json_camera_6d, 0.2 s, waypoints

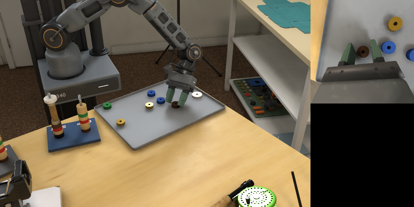R 74 -9 1287, -31 95 -4, -85 -26 46, 42. Base. Camera 729, -4 -84 -55
{"arm": {"position": [0.074, -0.009, 1.287], "rotation": [-0.429, -0.179, -0.885, -0.847, -0.260, 0.464], "gripper": 0.042}, "base": [0.000, 0.000, 0.000]}

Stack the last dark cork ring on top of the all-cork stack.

{"arm": {"position": [0.074, -0.007, 1.287], "rotation": [-0.430, -0.178, -0.885, -0.848, -0.258, 0.464], "gripper": 0.042}, "base": [0.000, 0.000, 0.000]}
